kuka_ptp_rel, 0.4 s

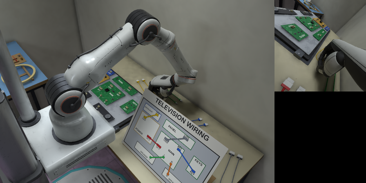R joints 9 55 92 -112 -70 57, 583 67 0, -2 9 -100, -14 99 9, 0, tips 25 58 156, 27 74 158, 9 61 105, -14 57 94, -30 56 85. Torso joints 585. Base. Camera -142 -636 967, 47 57 -67, 77 -64 0

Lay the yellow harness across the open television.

PTP_REL {A1 -0.24, A2 -0.91, A3 0.56, A4 0.05, A5 -0.15, A6 0.46}
SET_thumb({thumb_x 3.9, thumb_y 22.4, thumb_z -15.9})
SET_index({index_x 5.0, index_y -21.5, index_z -17.2})
SET_middle({middle_x 0.2, middle_y 0.2, middle_z -7.8})
SET_ring({ring_x 0.1, ring_y -0.1, ring_z -5.8})
SET_little({little_x 1.0, little_y 1.1, little_z -5.7})
